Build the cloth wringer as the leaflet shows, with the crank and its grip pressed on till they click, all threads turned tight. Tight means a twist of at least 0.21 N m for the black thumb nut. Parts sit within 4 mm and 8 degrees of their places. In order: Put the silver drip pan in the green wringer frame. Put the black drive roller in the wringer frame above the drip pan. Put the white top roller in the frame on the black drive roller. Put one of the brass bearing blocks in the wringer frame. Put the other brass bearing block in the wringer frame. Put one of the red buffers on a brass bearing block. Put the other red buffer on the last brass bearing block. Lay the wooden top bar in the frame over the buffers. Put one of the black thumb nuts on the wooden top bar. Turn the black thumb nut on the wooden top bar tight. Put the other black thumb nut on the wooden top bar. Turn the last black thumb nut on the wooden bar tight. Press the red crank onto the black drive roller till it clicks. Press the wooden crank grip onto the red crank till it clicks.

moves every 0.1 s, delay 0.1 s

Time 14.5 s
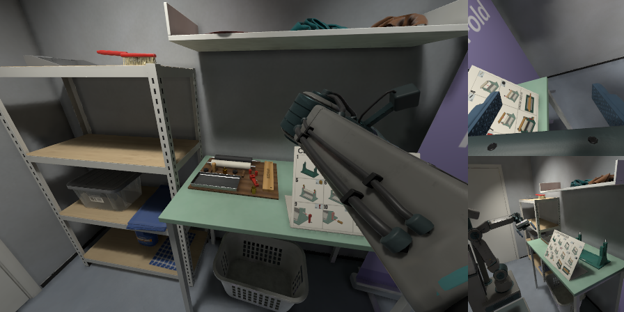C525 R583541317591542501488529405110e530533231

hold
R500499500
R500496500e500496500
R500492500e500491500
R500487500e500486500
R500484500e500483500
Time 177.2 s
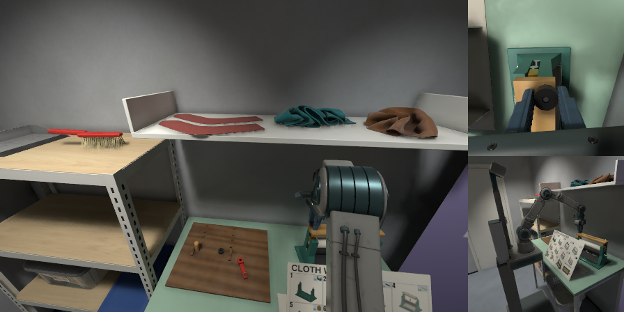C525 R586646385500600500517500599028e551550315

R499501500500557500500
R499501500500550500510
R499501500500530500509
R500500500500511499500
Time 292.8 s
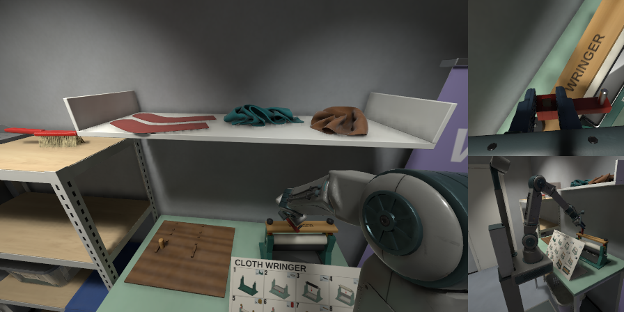C525 R563631384522576561557540428023e549532279

R563514487499496498500
R563512486502495499500
R561511485504495501500
R558511485505495503500
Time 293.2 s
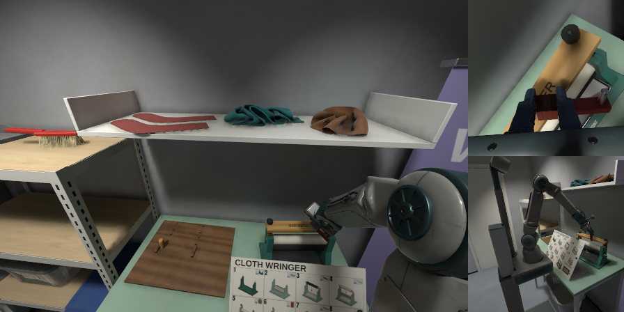C525 R590637378519575563562541433023e559534279

R558512487510496508500
R557515488515496514500
R554521491520495520500
R550527493523495526500
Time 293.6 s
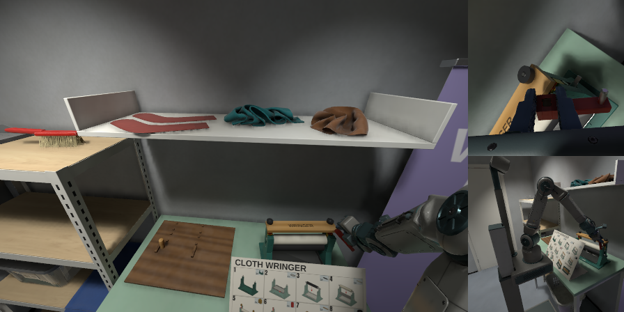C525 R613643373501562578556564448023e581541280

R541536497524494529500
R530542502524492530500e578572518
R518547509522491529500e564583531
R509551516520490528500e550591537
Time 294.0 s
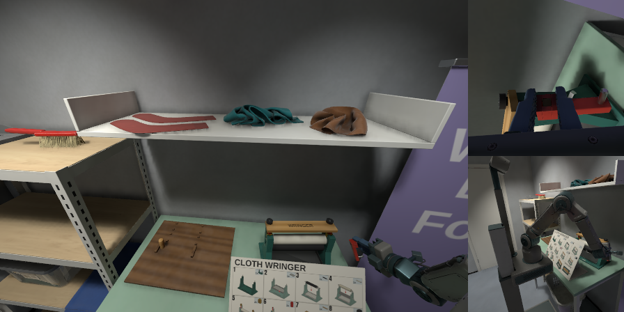C525 R627660374472527592525595480023e612570287

R503547522516491523500e536587531
R500538527512493516500
R498524527507496509500
R498512523
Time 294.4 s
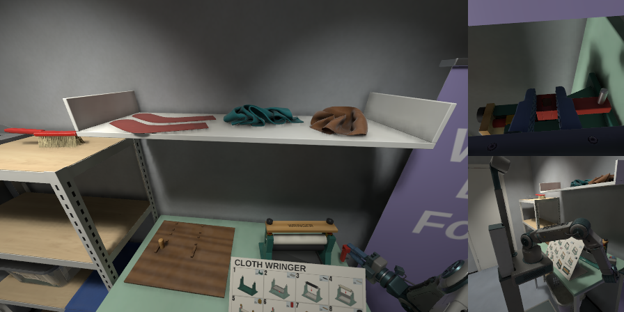C525 R628677384458501591501600500023e623601297

R499503515
hold
R500499501
hold
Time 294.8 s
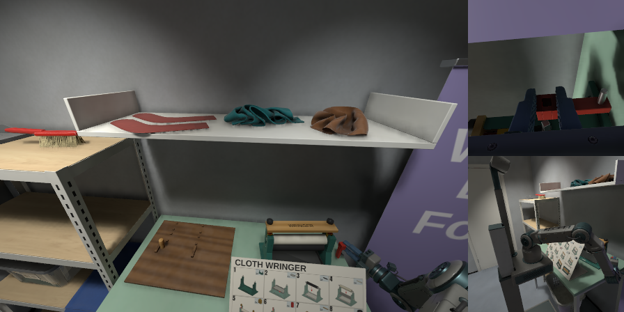C525 R628677388458501591501600500023e623603300

R500499500501500500500
hold
R499500499
R497500494500501501500
R494499489
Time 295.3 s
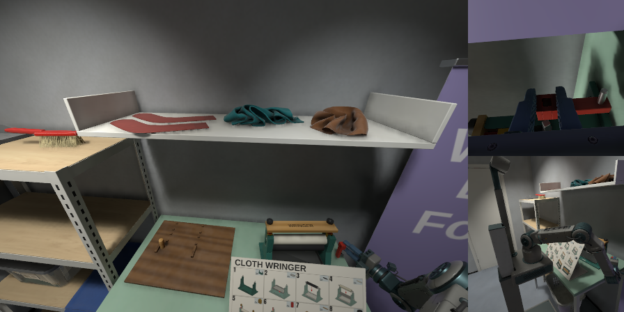C525 R628677387458500591501600500023e623603299

R491498487
R487499488
R484499492
R484499496
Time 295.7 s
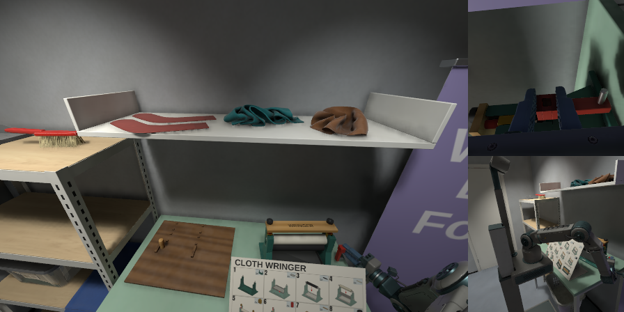C525 R623677382459500591500600500023e623599297

R485499499
R487500501
R492500503
R497499503
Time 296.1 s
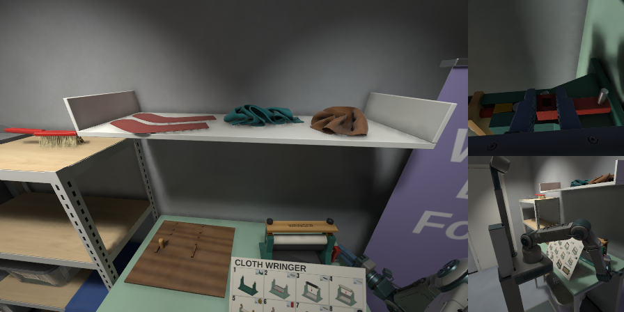C525 R618677382459500591500600500023e622598298

R500498503
R500497502
R500497503500500501500
hold
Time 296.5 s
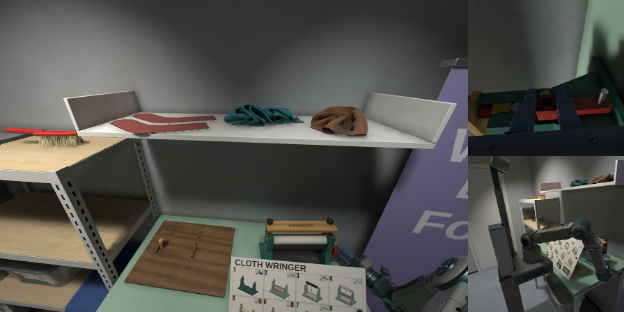C525 R617677383459500591500600500023e622598298

hold
R500498502
R500498500
R502498498
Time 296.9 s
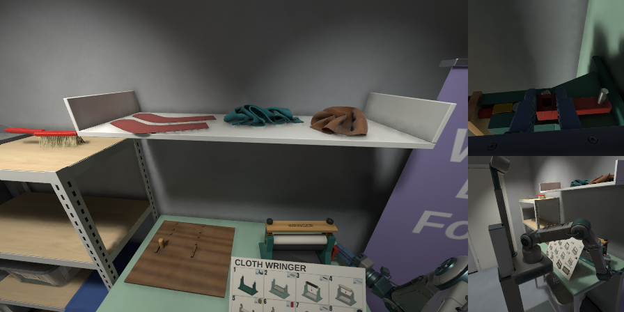C525 R617676383458500591499600500023e622597298

R507499497
R511501498
R512501500
R510501503
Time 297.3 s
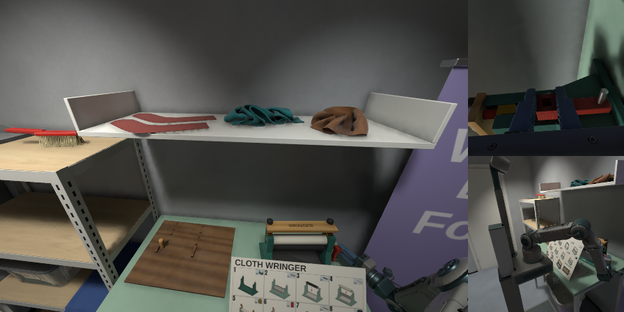C525 R620676382459499591499600500023e623599297

R507500508
R502500511
R499500512
R498500509
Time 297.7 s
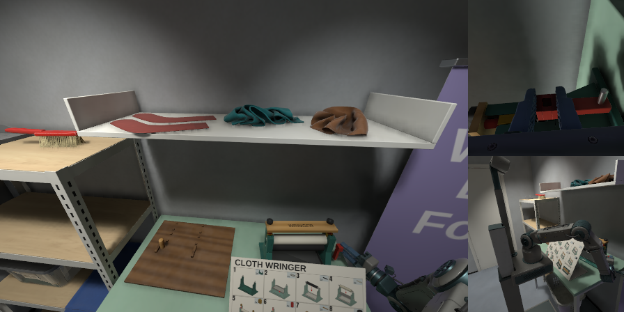C525 R623676385458499591499600500023e622600299

hold
hold
hold
R500500500
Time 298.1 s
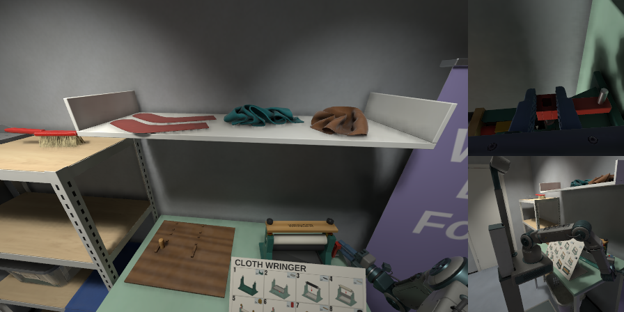C525 R622676387459500591499600500023e622600300

hold
hold
hold
hold
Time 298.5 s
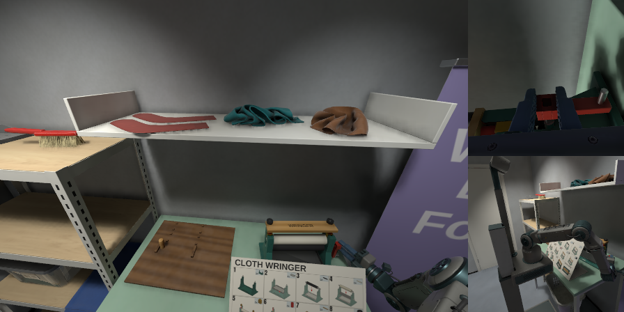C525 R622676387459500591499600500023e622601300

hold
R499499500505501500500
R498498500511501500500
R499499500514500500500
R500499500515500500500
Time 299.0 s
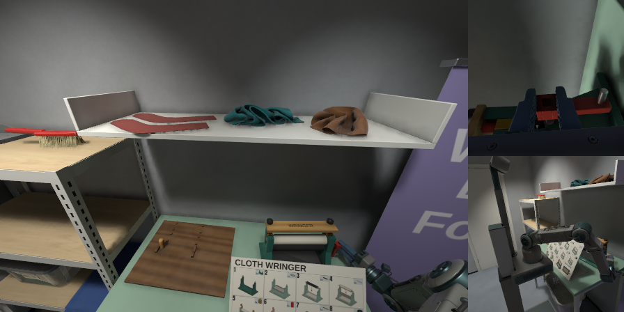C525 R622676387459490591499599510023e624606299

R500499499513500500500
R499499500511500500500
R499499500508500500500
R500499500505500500500
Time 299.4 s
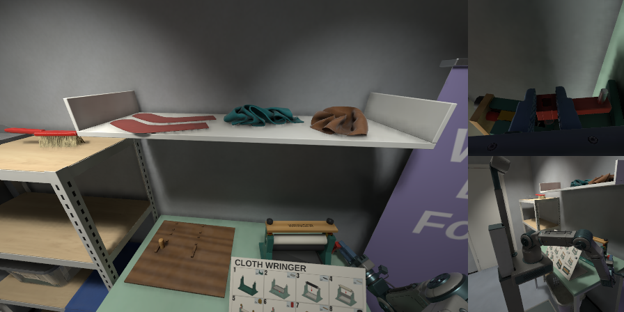C525 R622676387459475588500596528023e626615299

hold
hold
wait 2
R499500500
R498500500501500500500
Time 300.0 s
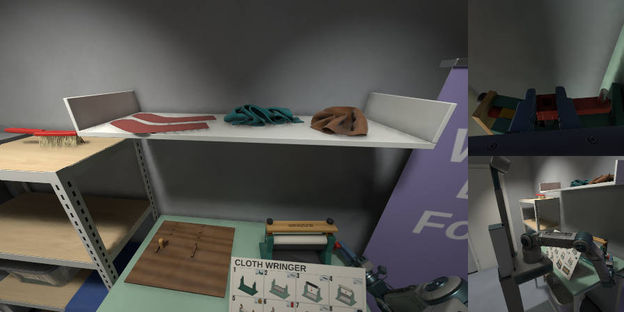C525 R622676387459472587500595530023e626616299

R497500500502500500500
R496500500
R494500500
R494500500
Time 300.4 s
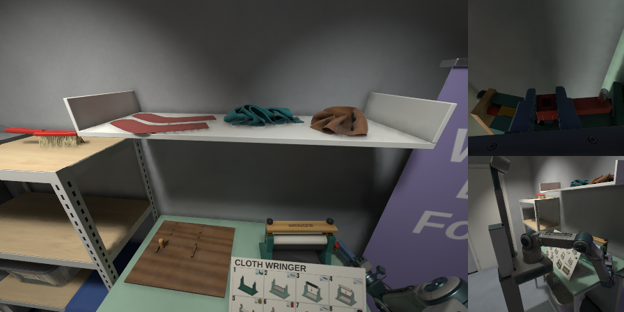C525 R620676387459471586500595532023e626617299

R495500500
hold
hold
hold
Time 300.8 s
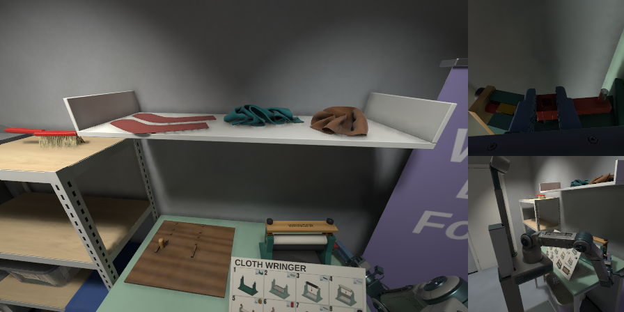C525 R619676387459470586499595532023e626616299

hold
hold
hold
hold
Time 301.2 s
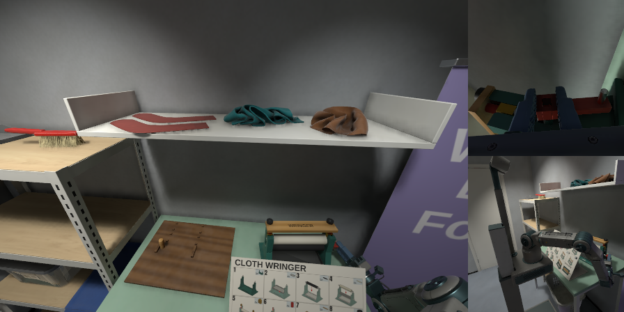C525 R619676387459471586499595532023e625616299

hold
hold
hold
hold
hold
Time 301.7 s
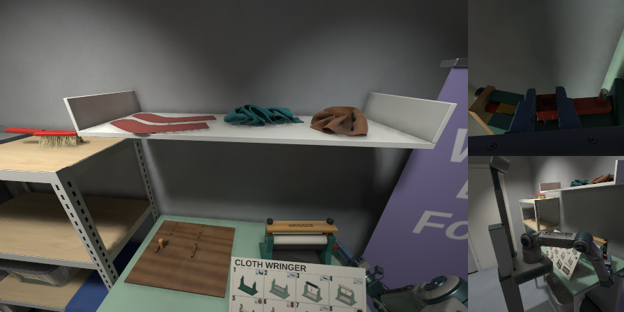C525 R619676387459471586499595532023e626616299

hold
hold
hold
hold
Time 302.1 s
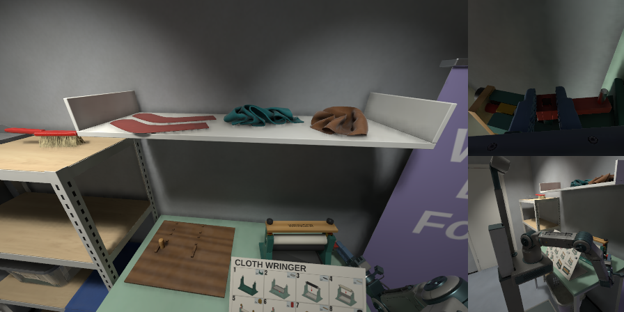C525 R619676387459471586499595532023e626616299

hold
hold
hold
hold
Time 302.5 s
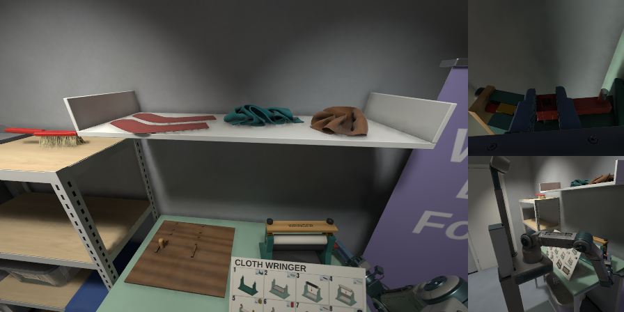C525 R619676387459471586499595532023e626616299

hold
hold
R500500500496500500500
R500500500490500500500
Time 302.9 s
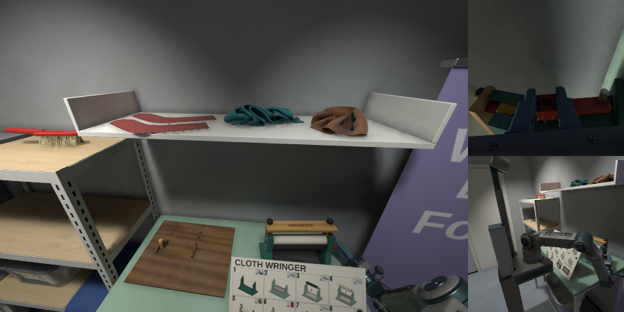C525 R619676387459472587499595530023e625615299

R499501501485500499500
R498501501483500500500
R498501500482500500500
R497501500483500500500
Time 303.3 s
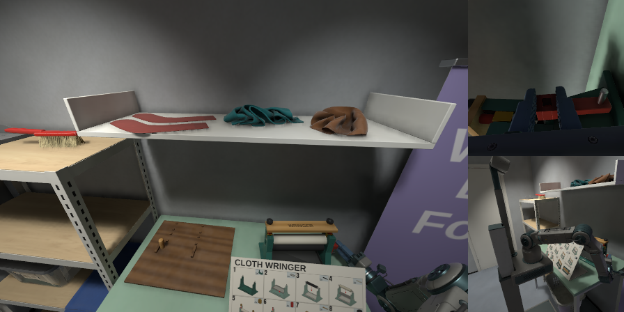C525 R619676387459494591500600507023e622602300

R497501500485499500500e492476501
R496501500488499501500
R496500500495499501500
R496499500506499500500
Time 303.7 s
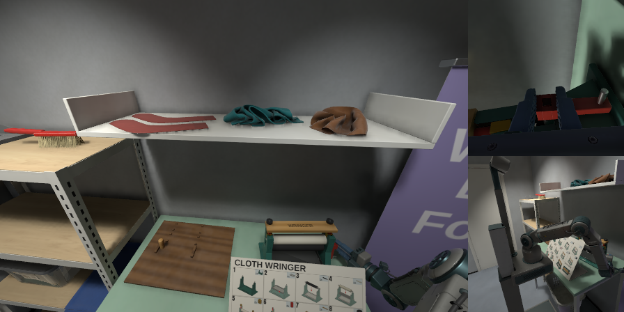C525 R618677387459509591500599490023e619594301

R495498500511500500500
R496499500
R494499500502500500500
R493499500
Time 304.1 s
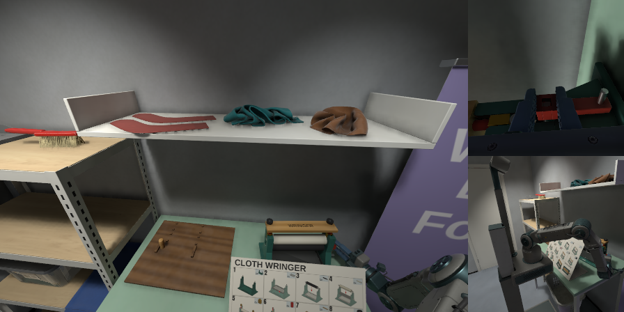C525 R616676387460500591500600500023e621598300

R493500500
R492499500
R490499500
hold
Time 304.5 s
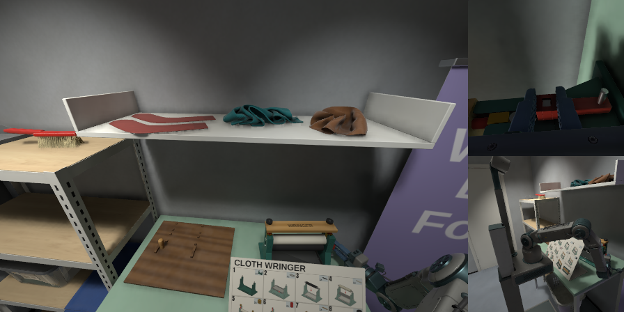C525 R615677387460500592500600500023e621598300

R499499500500500500500 B500500500
R499499500500499500500
hold
hold
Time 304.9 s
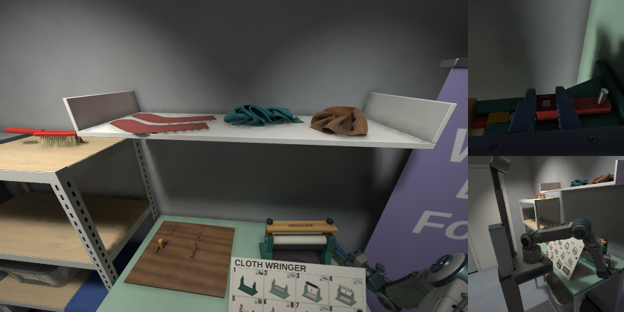C525 R615677387460500592500600500023e621598300

hold
hold
hold
hold
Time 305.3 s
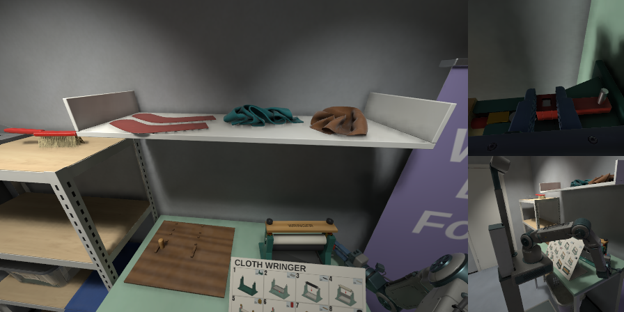C525 R615677387460500592500600499023e621598300

hold
hold
hold
hold
hold
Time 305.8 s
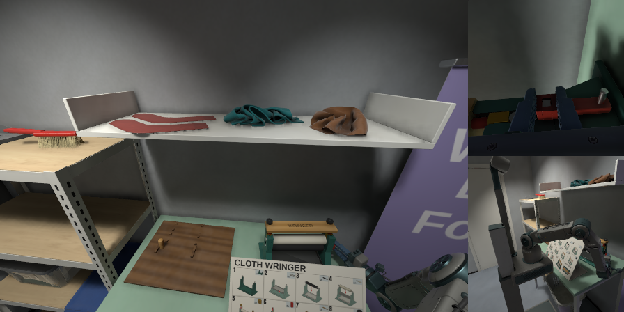C525 R615677387460501592500600499023e621598300

hold
hold
hold
hold
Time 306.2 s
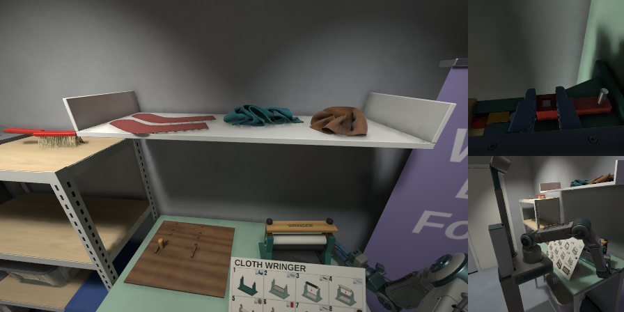C525 R615677387460501592500600499023e621598300

hold
hold
hold
hold
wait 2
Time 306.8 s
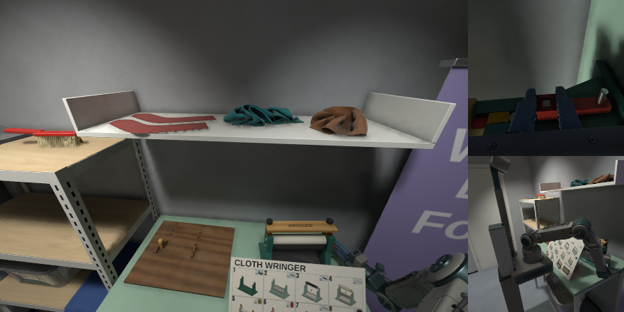C525 R615677387460501592500600499023e621598300

hold
hold
hold
hold
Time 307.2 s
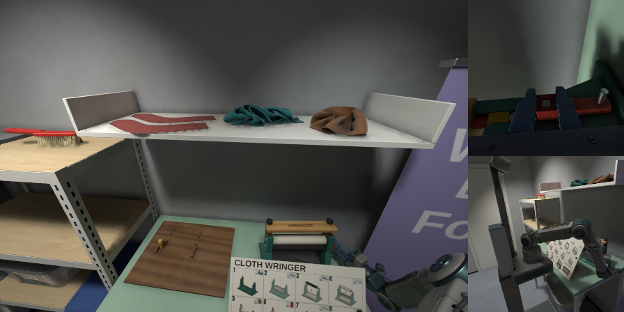C525 R615677387460501592500600499023e621598300

hold
hold
hold
hold
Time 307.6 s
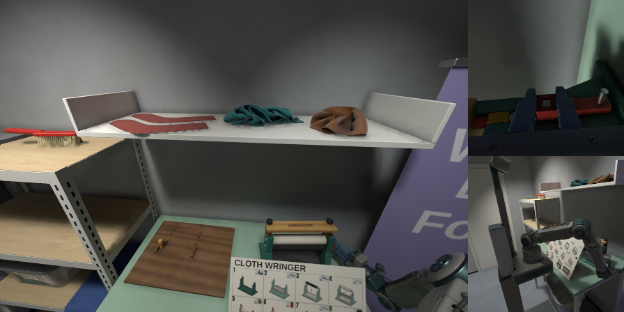C525 R615677387460501592500600499023e621598300

hold
R500500501
R502500500
R503500500500500500500
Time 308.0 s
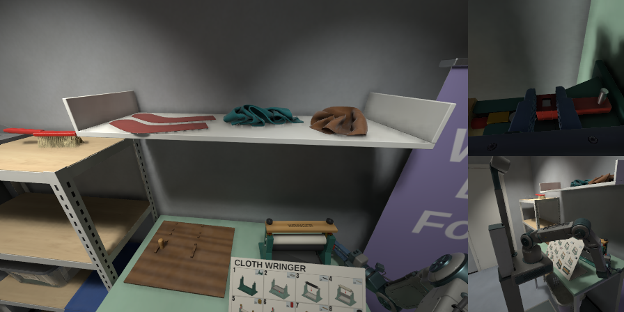C525 R615677387460500592500600500023e621598300

R504500500
R504500500
R504500500500501500500
hold
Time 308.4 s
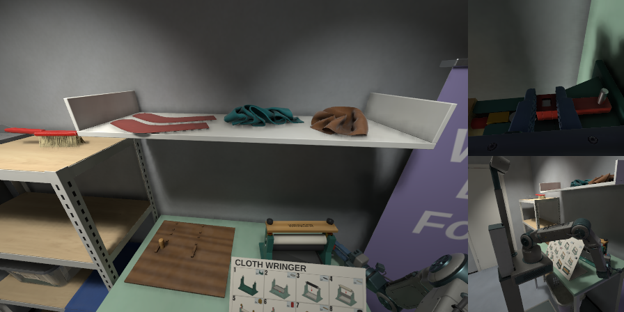C525 R616676387460500592500600499023e621598300

R504500500
hold
hold
hold
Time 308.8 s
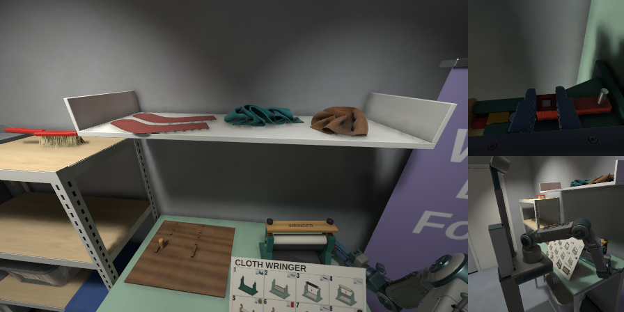C525 R616676387460500592500600499023e622598300

hold
R504500500
hold
hold
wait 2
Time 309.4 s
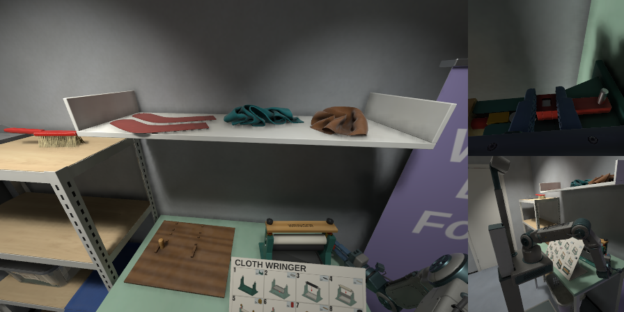C525 R616676387460500592500600499023e621598300

hold
hold
hold
hold
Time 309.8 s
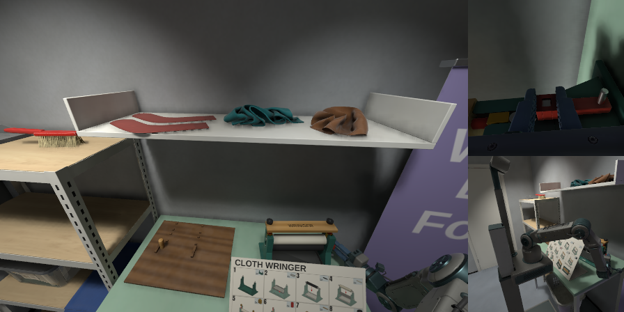C525 R616676387460500592500600499023e621598300

hold
hold
hold
hold
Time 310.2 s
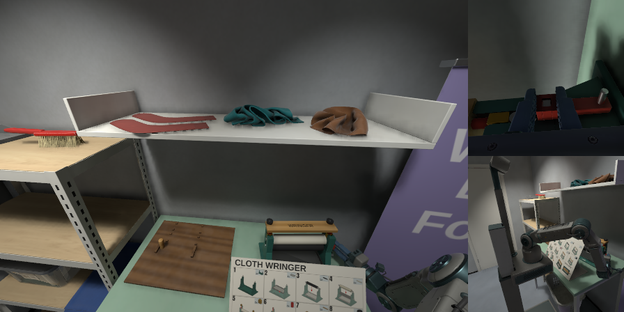C525 R616676387460500592500600499023e621598300

hold
hold
hold
hold
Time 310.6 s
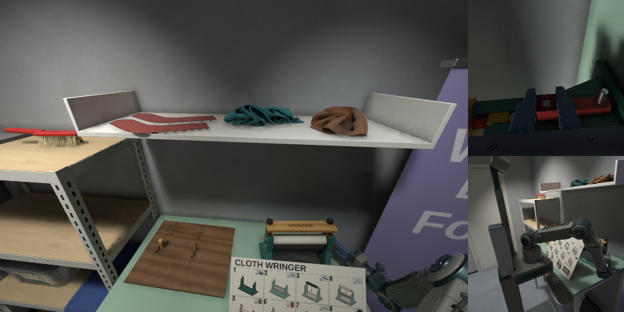C525 R616676387460501592500600499023e621598300

hold
hold
hold
hold
hold
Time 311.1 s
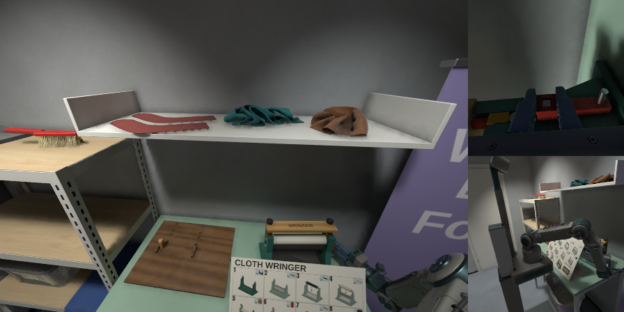C525 R616676387460500592500600499023e621598300

hold
hold
hold
hold
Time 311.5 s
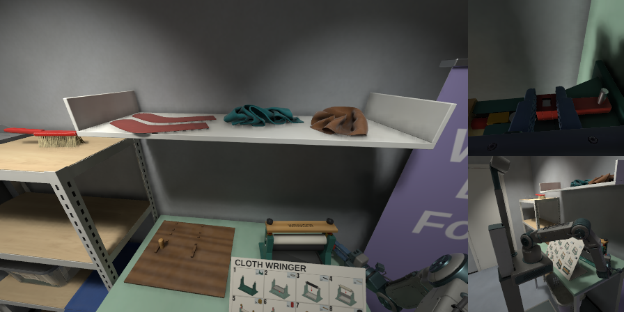C525 R616676387460500592500600499023e621598300

hold
hold
hold
hold
hold
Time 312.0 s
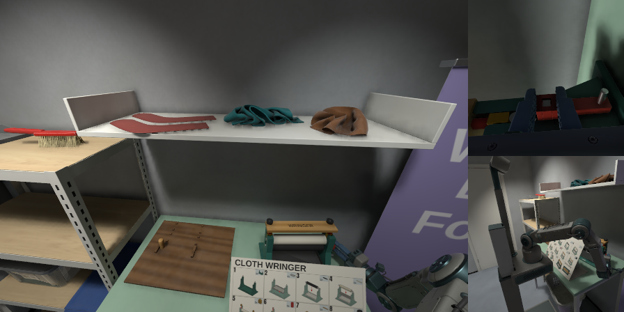C525 R616676387460500592500600499023e621598300

hold
hold
hold
hold
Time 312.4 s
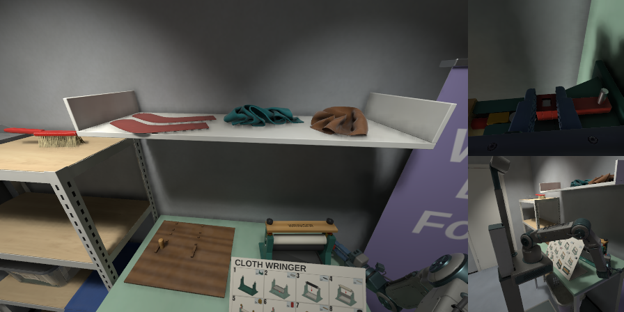C525 R616676387460500592500600499023e621598300

hold
hold
hold
hold
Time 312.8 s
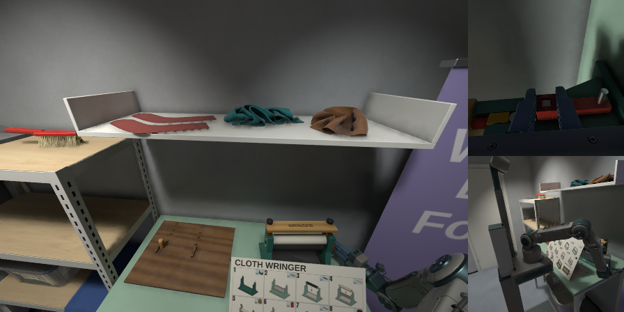C525 R616676387460500592500600499023e621598300

hold
hold
hold
hold
